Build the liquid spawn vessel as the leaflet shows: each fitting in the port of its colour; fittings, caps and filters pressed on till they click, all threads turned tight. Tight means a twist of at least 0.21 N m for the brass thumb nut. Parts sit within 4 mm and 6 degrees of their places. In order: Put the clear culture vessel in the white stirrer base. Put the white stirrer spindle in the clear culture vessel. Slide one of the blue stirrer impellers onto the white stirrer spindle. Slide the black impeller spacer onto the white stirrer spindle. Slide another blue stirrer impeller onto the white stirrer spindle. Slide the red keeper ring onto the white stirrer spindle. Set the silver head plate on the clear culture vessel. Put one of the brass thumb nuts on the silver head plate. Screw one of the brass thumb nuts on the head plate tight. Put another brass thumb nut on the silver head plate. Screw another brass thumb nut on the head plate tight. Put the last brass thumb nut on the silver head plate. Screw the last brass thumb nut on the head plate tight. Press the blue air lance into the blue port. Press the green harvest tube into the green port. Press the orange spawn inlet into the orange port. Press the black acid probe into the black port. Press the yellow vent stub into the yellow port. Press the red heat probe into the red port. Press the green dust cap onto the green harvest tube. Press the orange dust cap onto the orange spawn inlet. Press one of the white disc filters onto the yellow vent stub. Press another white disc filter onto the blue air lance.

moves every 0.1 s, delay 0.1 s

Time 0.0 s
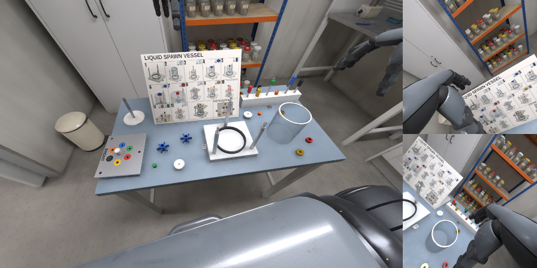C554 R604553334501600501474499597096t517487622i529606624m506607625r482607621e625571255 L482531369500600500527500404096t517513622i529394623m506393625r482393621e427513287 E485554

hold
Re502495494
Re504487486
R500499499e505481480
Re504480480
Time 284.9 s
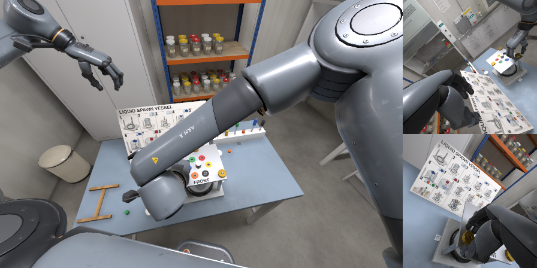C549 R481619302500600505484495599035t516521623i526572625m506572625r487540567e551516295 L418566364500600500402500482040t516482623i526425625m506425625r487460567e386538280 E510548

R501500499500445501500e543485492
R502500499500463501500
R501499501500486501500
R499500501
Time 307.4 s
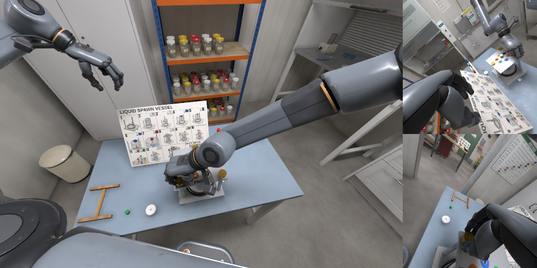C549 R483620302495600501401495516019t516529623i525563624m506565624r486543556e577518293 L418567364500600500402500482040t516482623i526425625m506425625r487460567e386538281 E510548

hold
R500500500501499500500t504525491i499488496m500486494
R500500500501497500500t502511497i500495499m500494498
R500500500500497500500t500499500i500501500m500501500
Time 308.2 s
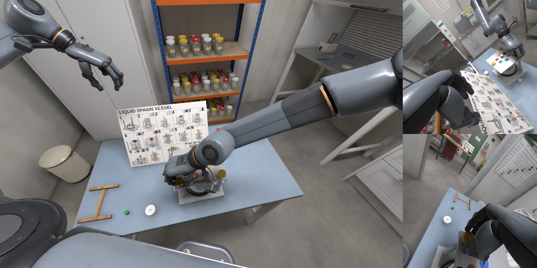C549 R483620301495600501400495506024t517526623i525566624m506568624r486543556e583527295 L418567364500600500402500482040t516482623i526425625m506425625r487460567e386538280 E510548

R501500501500457500500t500495500i500504500m500504500r500499505
R501500501500449501500t500495500i500504500
R499499501499446501500t500498500r500499505
R498499500500443500500r500499505
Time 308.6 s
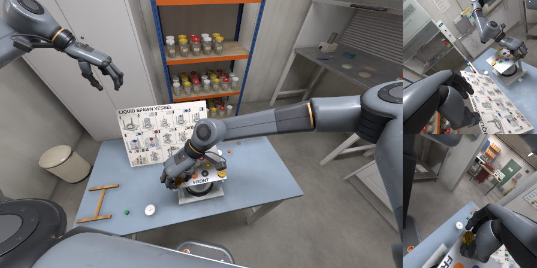C549 R483620301495600497417495444034t517521623i526571624m506572624r487541561e580547299 L418566364500600500402500482040t516482623i526425625m506425625r487460567e385538280 E510548

R498499500500442500500t500501500r500499505
R499500500500443500500
R500500500500443500500
R500500500501443500500
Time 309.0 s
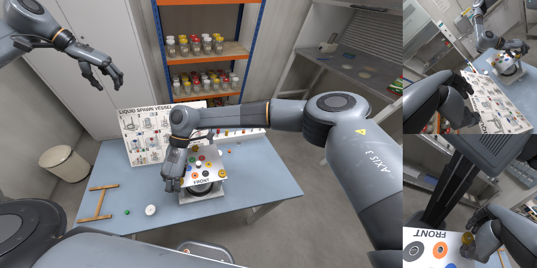C549 R483619302498600494489494401034t517521623i526572624m506572624r487540566e558550303 L418566364500600500402500482040t516482623i526425625m506425625r487460567e386538280 E510548

R499500500501443499500
R499500500501443499500
R499500500501443500500
R499500500502443500500e468477490
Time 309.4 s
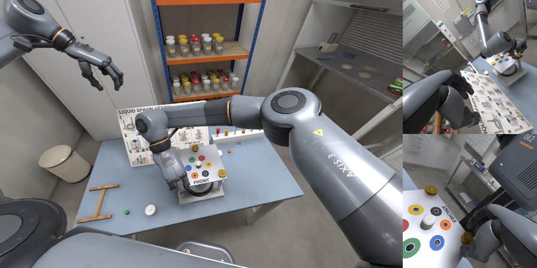C549 R483619302503600495568494427034t517521623i526572624m506572624r487540566e538546300 L418566364500600500402500482040t516482623i526425625m506425625r487460567e386538280 E510548

R500500500502443500500
R500500500501442500500
R500500500501443500500e493477494
R500500500501444500500
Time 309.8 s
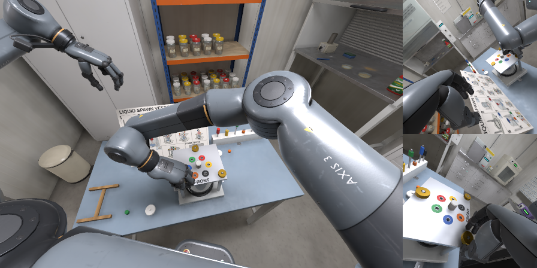C549 R483619302505600500600495505034t517521623i526572624m506572624r487540566e532535297 L418566364500600500402500482040t516482623i526425625m506425625r487460567e386538280 E510548

R500500500500444500500
R500500499500444500500e516476499
R500500499500443501500
R501500499500443501500
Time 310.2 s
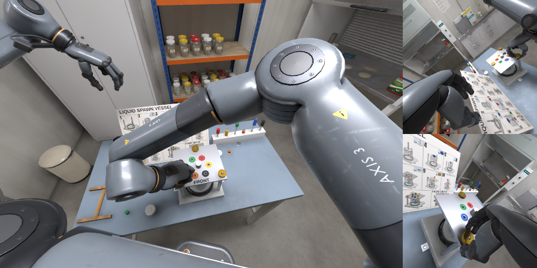C549 R482620302502600505552495586034t517521623i526572624m506572624r487540566e538524296 L418567364500600500402500482040t516482623i526425625m506425625r487460567e386538280 E510548

R501499499500444500500
R501499499500444500500
R501500499500444501500
R502500499499444501500
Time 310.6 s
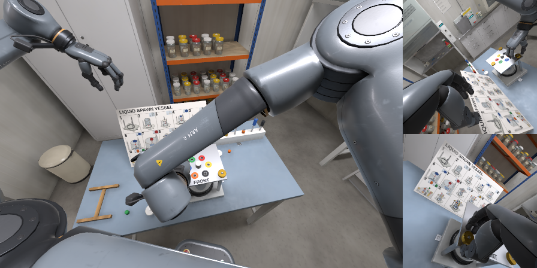C549 R482619302499600506479494598034t517521623i526572624m506572624r487540566e554515295 L418566364500600500402500482040t516482623i526425625m506425625r487460567e386538280 E510548

R502500500499445501500
R502499501500461501500
R501499501500484501500
R499500501
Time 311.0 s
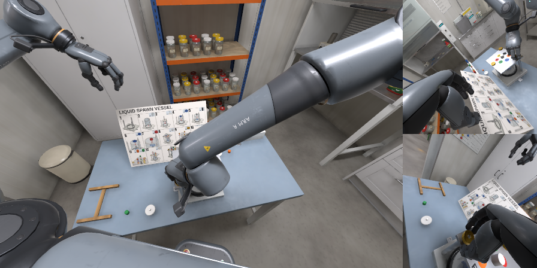C549 R482619301496600504423494563034t517521623i526572624m506572624r487540566e565510291 L418566364500600500402500482040t516482623i526425625m506425625r487460567e385538280 E510548

hold
hold
hold
Rt500503500i500497500m500497500
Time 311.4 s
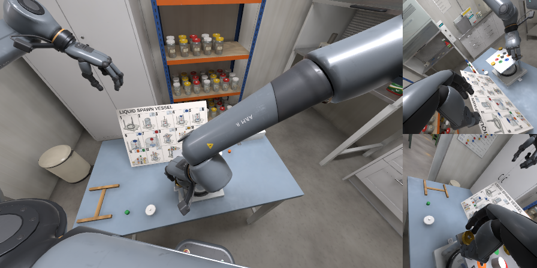C549 R482619302495600504423494563034t517521623i526572624m506572624r487540566e566510292 L418567364500600500402500482040t516482623i526425625m506425625r487460567e386538280 E510548

Rt500504500i500496500m500496500
Rm500496500
R499500500t500503500i500496500m500496500
Rt500503500i500496500m500496500
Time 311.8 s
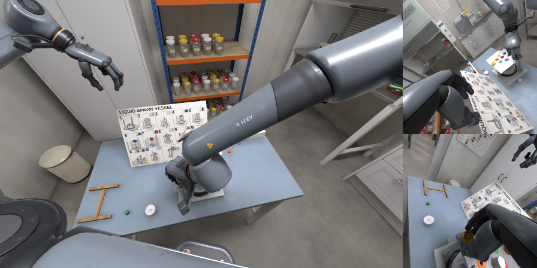C549 R482619302495600504423494563026t517525623i525568624m506568624r487540566e566511292 L418566364500600500402500482040t516482623i526425625m506425625r487460567e386538280 E510548

Rt500498500i500496500m500496500
Rt501504500i500499500m500498500
Rt502517496i499493498m500493497r500500498
R501500499500501500500t503529490i499487496m500488495r500500497
R501500500500502500500t503532488i499485495m500486494
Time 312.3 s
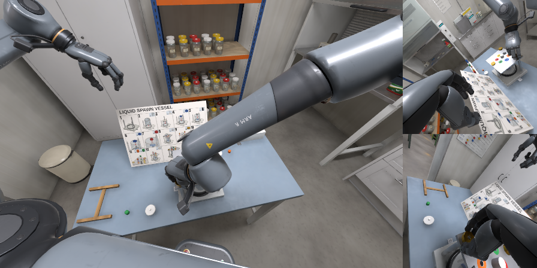C549 R482619302495600504423494564021t517528623i525565624m506565624r487540565e566511292 L418566364500600500402500482040t516482623i526425625m506425625r487460567e386538280 E510548

R500500500500505500500t504532487i499483494m500484493r500500497
R500500500500509499500t504531488r500500497
R499500500500519499500
R499500501500529500500r500500497e483510507
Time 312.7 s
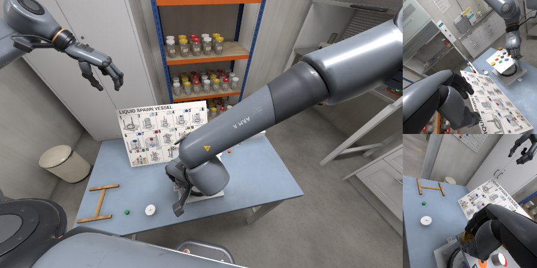C549 R482619302497600504439495579020t516528623i525565624m506564624r487540561e564513293 L418566364500600500402500482040t516482623i526425625m506425625r487460567e386538280 E510548

R499500501500541500500
R499500501500551499500
R500500501501556499500r500501498
R500500501501556499500
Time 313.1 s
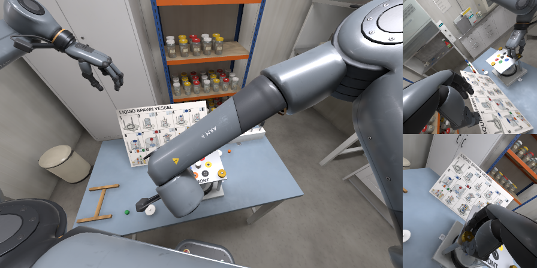C549 R482620302499600505501495600020t516528623i525565624m506564624r487541559e549520297 L418567364500600500402500482040t516482623i526425625m506425625r487460567e386538280 E510548

R500500501501556499500
R501500501500555499500t506532487r500501499
R501500501500556499500
R502500501500556499500e479518498
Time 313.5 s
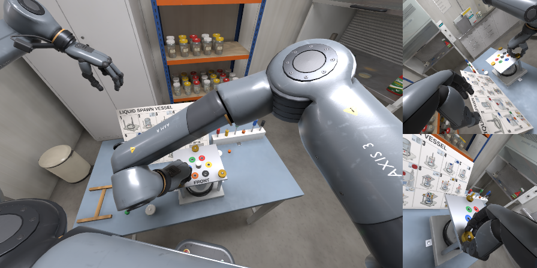C549 R482620302504600503582495557020t517528623i525565624m506564624r487542557e536532298 L418567364500600500402500482040t516482623i526425625m506425625r487460567e386538280 E510548

R502500501500556499500e483513497
R502500500501555499500
R502500500501555500500
R502500500500556500500
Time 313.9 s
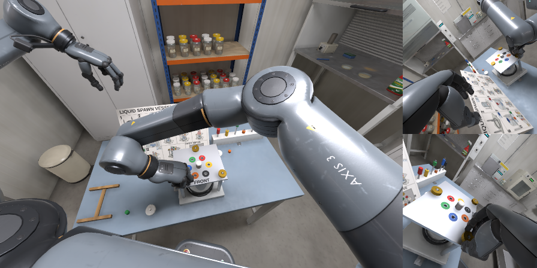C549 R483620302506600500599494486020t517528623i525565624m506564624r487542557e532540298 L418567364500600500402500482040t516482623i526425625m506425625r487460567e386538280 E510548

R503500499500556500500
R503499499500555500500
R502499498500555500500
R502499498500556500500
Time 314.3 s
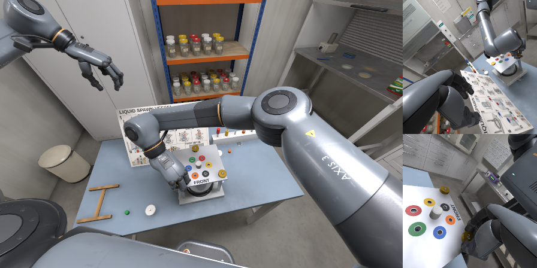C549 R483620302503600496555495417020t517528623i525565624m506563624r486542557e543549301 L418567364500600500402500482040t516482623i526425625m506425625r487460567e386538280 E510548

R502499497500556500500
R502499497500556500500
R501499497499556500500
R501499496499552501500
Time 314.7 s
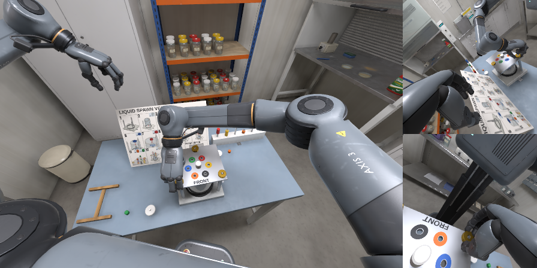C549 R483620302499600495464495407020t517528623i525565624m506563624r486542557e564553302 L418567364500600500402500482040t516482623i526425625m506425625r487460567e386538280 E510548

R501499496500532501500
hold
hold
R500499497500500501500
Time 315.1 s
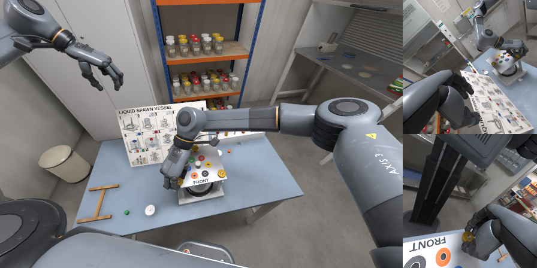C549 R483620302498600495447495415020t516528623i525565624m506564624r487542557e573553301 L418567364500600500402500482040t516482623i526425625m506425625r487460567e386538280 E510548

hold
Rt504525491i499487496m500489495
R500499497501498500500t501509498i500496499m500496499
R500500498501496500500t500499500i500501500m500501500
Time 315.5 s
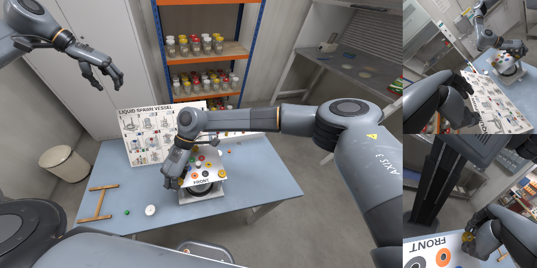C549 R483620302498600495447494416021t516527623i525565624m506564624r486542557e573553301 L418567364500600500402500482040t516482623i526425625m506425625r487460567e386538280 E510548

R501500498501496501500t500499500i500501500m500501500
R501500499501496501500t500499500i500502500m500502500
R501500500500492500500t500499500i500503500m500502500
R501500500500486500500t501496500i501506500m500506500r500499501
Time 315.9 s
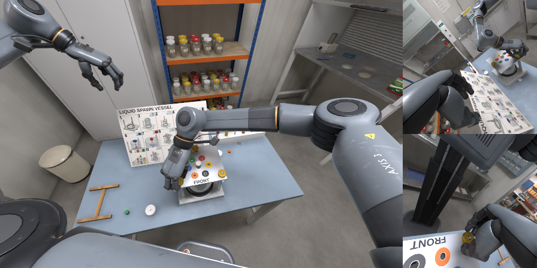C549 R483620302498600495456494410027t516524623i525568624m506567625r487542557e571553301 L418566364500600500402500482040t516482623i526425625m506425625r487460567e386538280 E510548

R500501500501474500500t501496500i500504500m500507500r500499505
R499500501501463501500t501497500i500503500m500505500r500498506
R499500500500457500500t500499500m500501500r500499506
R499500500500456500500r500499505
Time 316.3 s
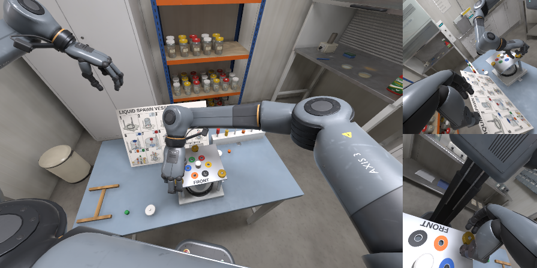C549 R483620302500600494502494400035t517521623i526572624m506573625r487540563e557553303 L418566364500600500402500482040t516482623i526425625m506425625r487460567e386538280 E510548

R499500500500456500500t500501500
R500500500501459500500r500500502
R500500500501475500500
hold
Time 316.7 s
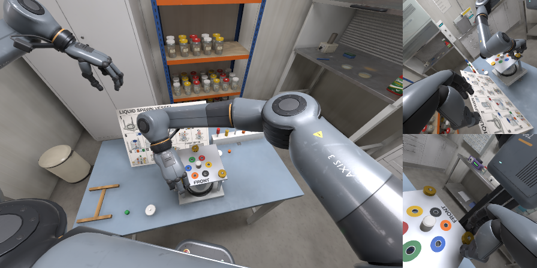C549 R483620302503600495554494416034t517522623i526572625m506572625r487540566e544550302 L418566364500600500402500482040t516482623i526425625m506425625r487460567e386538280 E510548

hold
R501500500500500500500
hold
Rt500504500i500496500m500496500
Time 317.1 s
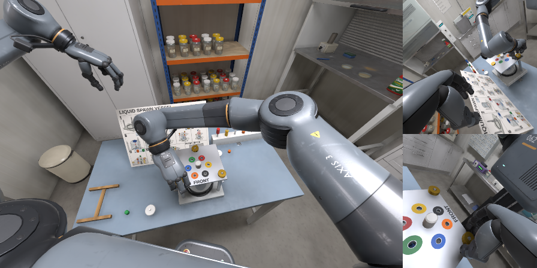C549 R483620302503600495554494416034t517522623i526572625m506572625r487540566e543550301 L418566364500600500402500482040t516482623i526425625m506425625r487460567e386538280 E510548

Rm500495500
R500500501t500504500i500496500m500495500
Rt500499500i500496500m500495500
Ri500496500m500495500
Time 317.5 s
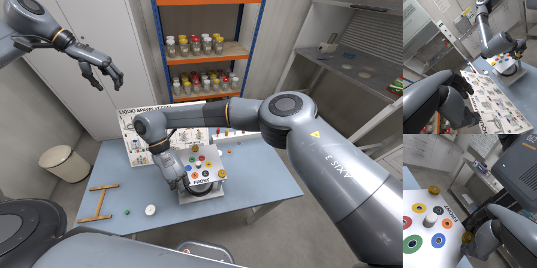C549 R483620302503600495554494416025t517525623i525567625m506567625r487540566e543550301 L418566364500600500402500482040t516482623i526425625m506425625r487460567e386538280 E510548

Ri500495500m500500499
Ri500495500m500501500
Ri500495500
R500500500500501500500t501511498i500495498m500494498
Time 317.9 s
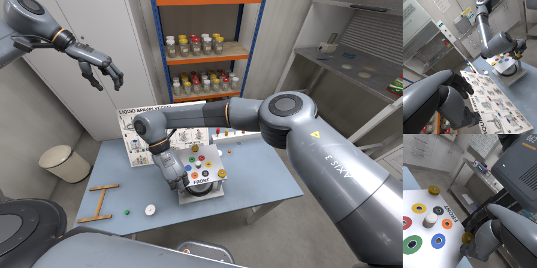C549 R483620302503600495554494416025t517523623i525563625m506567625r487540566e543550302 L418566364500600500402500482040t516482623i526425625m506425625r487460567e386538280 E510548

Rt502525493i499489496m500487495r500500497
R499500500500502500500t503533488i499485494m500484493
R499499500500506500500t503525492i499488496m500488495r500500497
R500499499500507500500t503527491i499486495m500485494r500500497
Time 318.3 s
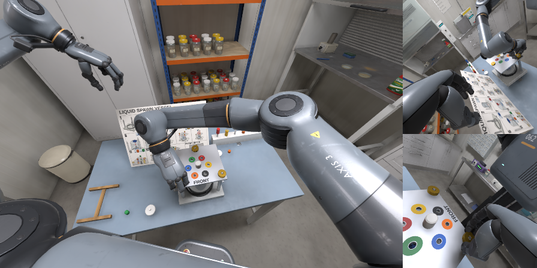C549 R483620302503600495550494414019t516527623i525562624m506565624r487540563e544550302 L418566364500600500402500482040t516482623i526425625m506425625r487460567e386538280 E510548

R500499499500505500500t504530489i499484494m500483493r500500497
Rt505534486i499482493m500482492r500500497
Rt505536485m500481492r500500497
hold
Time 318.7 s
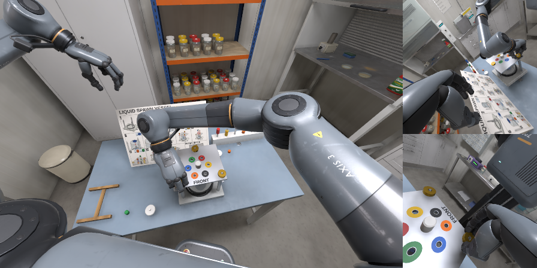C549 R483620302503600495547494412019t516527623i525561624m506564624r487540560e545551302 L418566364500600500402500482040t516482623i526425625m506425625r487460567e386538280 E510548

Rm500481491r500501498
hold
R499500499500508500500
R500500499500528500500t506535485r500501499
R500499499500537500500
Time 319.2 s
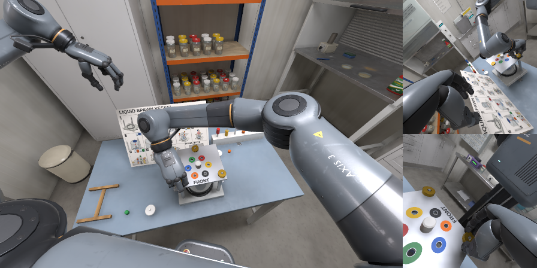C549 R483620302502600495538495407019t516527623i525561624m506564624r487541558e550552302 L418566364500600500402500482040t516482623i526425625m506425625r487460567e386538280 E510548

R500499500500523500500
hold
hold
hold
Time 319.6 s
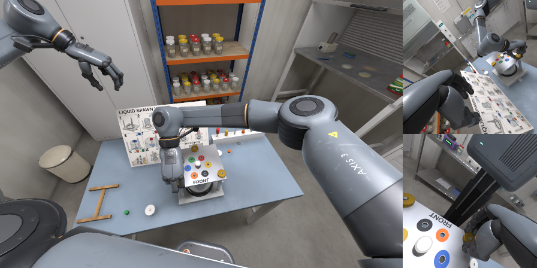C549 R483620302501600495510495401019t514527623i525561624m506565625r487542557e554553303 L418566364500600500402500482040t516482623i526425625m506425625r487460567e385538280 E510548

R499500500500512500500
R499500500500522500500
R500499500500517500500
Rt510535485r500501499
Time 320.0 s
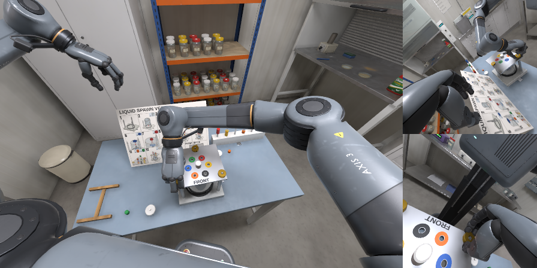C549 R483620302500600495492495400019t513528623i525561624m506565625r487542557e560553303 L418566364500600500402500482040t516482623i526425625m506425625r487460567e385538280 E510548

hold
hold
R499500500500508501500
R499500500500514501500
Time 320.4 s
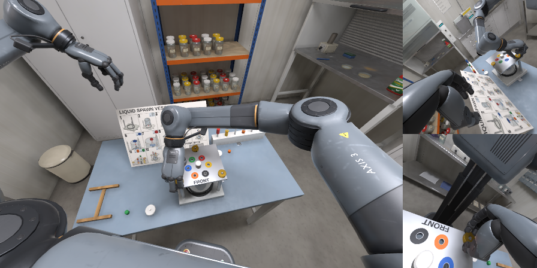C549 R484620302500600495488495401019t514527623i525561624m506565625r486543556e562554303 L418566364500600500402500482040t516482623i526425625m506425625r487460567e386538280 E510548

R499499500500510500500
Rt511536484
hold
hold
